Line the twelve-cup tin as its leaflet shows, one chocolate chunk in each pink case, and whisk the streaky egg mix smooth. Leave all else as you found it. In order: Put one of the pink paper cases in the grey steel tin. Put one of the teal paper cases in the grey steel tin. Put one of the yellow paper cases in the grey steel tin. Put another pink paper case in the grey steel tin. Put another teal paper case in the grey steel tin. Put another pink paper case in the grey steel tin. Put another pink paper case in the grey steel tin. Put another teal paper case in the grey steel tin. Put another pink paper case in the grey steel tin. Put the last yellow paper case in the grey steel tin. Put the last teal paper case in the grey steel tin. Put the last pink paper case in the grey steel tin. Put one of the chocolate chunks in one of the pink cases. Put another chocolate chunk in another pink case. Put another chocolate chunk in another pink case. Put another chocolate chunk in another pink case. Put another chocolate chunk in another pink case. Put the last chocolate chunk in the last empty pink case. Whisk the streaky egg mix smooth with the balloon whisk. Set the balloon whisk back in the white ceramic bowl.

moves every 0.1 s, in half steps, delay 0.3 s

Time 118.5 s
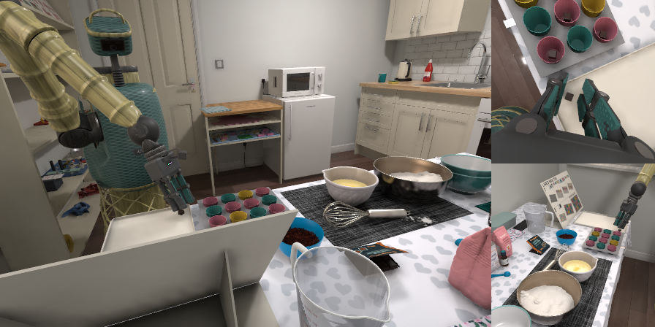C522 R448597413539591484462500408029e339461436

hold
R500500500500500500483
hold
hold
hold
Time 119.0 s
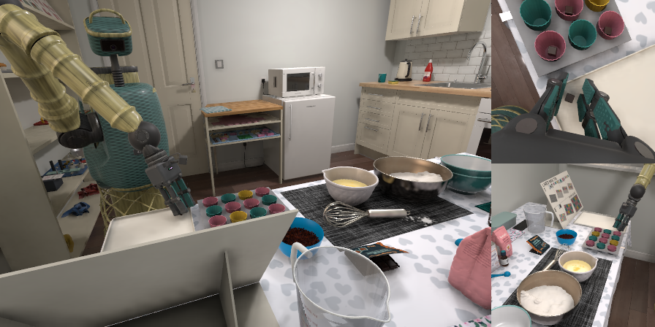C522 R448600413539591484463500407029e341462435

R500498500
R502484502
R507466503
R522450507
R540448512
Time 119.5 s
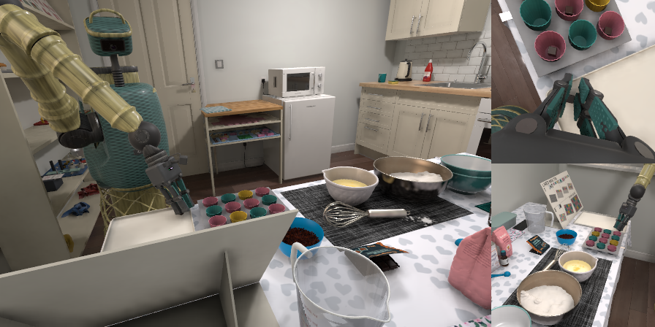C522 R448600413539591484463500407015e341462435

R564462518
R583480524e554512504
R596492527e571518506
R598496527e576518511
R598496527e579520515
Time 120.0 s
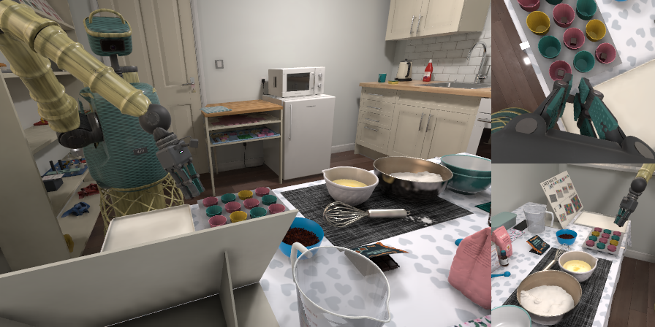C522 R459588416539591484463500407015e340462436

R601496528e577524515
R599498529e575528516
R596498527e574530518
R592498526e570530519
R583502524e563530516
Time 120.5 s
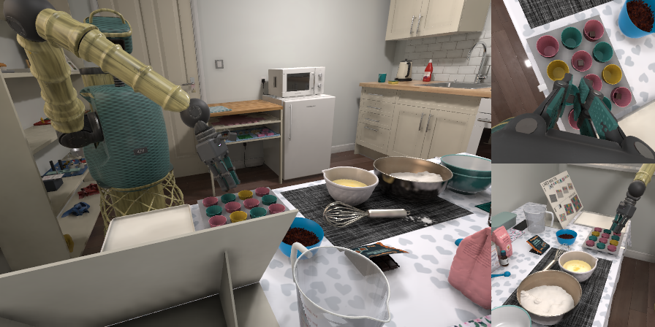C522 R486587424538591485463500407015e361468438

R566504518e550524513
R548506514e538518512
R530506507e524514507
R517506504e515508505
R507502503e507502503
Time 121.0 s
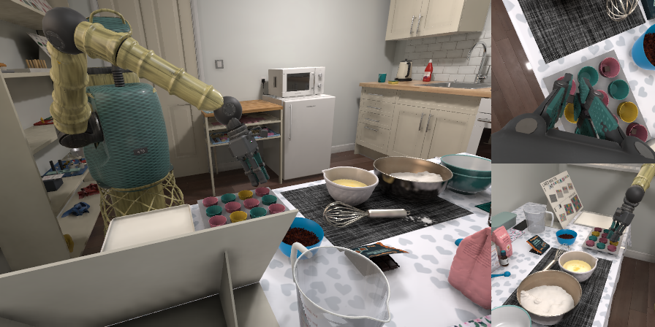C522 R508587430538591485463500407015e379476442

hold
hold
hold
R502512500
R504522501
R502526502
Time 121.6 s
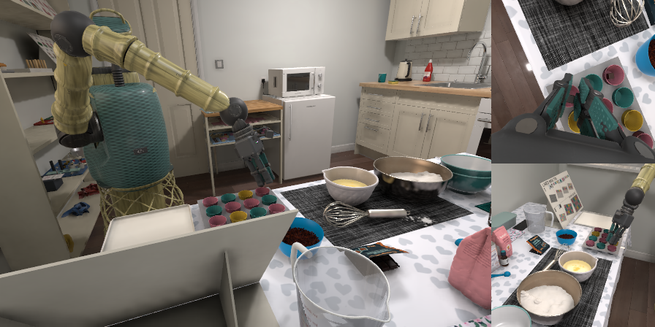C522 R512589432539591484463500407015e383478443

R500522500500500500510
R500512500500500500505
R500502502
R500486502
R500466500
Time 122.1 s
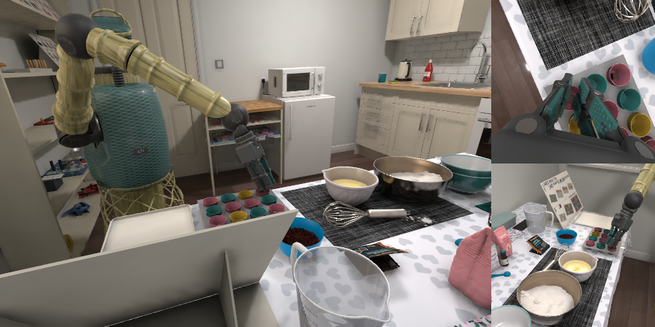C522 R512593432539591484463500407021e385480444

R500440498500498500500e476486493
R499424496501498504523e473488488
R497432486503496512500e479502480
R496450480504492518500
R494472473507488523500
